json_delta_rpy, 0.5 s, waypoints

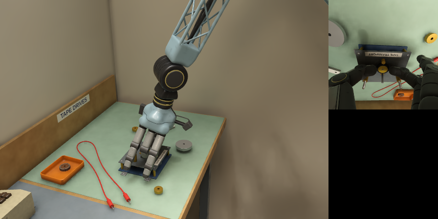R 697 1 47, 24 4 -97, 2 100 4, 29, tips 0 -28 158, 30 97 175, 0 24 161, -30 104 172. Camera 361 792 610, 31 -85 -43, -94 -33 -2

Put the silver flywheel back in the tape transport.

{"arm": {"position": {"x": -6.6, "y": -10.9, "z": 60.3}, "rotation": {"roll": -0.5, "pitch": 1.0, "yaw": 5.0}, "grip": 0.41, "thumb": {"thumb_x": 0.0, "thumb_y": -15.2, "thumb_z": 11.3}, "index": {"index_x": 0.0, "index_y": 25.6, "index_z": -16.6}, "middle": {"middle_x": 0.0, "middle_y": 17.5, "middle_z": 10.0}, "ring": {"ring_x": 0.0, "ring_y": 19.3, "ring_z": -13.9}}}
